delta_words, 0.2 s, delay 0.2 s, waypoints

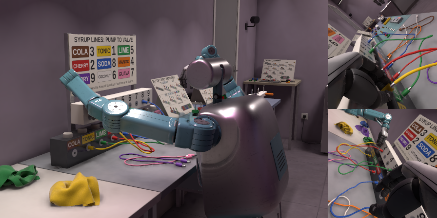R 127 233 1949, -15 98 -12, -87 -19 -45, 25, tips 15 27 125, 24 66 125, 6 67 126. L -296 324 1605, 4 98 21, -45 21 -87, 10, tips 15 -35 124, 24 -60 125, 7 -59 125. Base. Camera 520, 0 18 98, 100 0 0

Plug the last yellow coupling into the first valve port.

R left 1 close 1t500500500i500500500m500499500 L left 6 away 2 tipaway 1 tipleft 2 close 10t504473489i498513495m498515493 B500500500
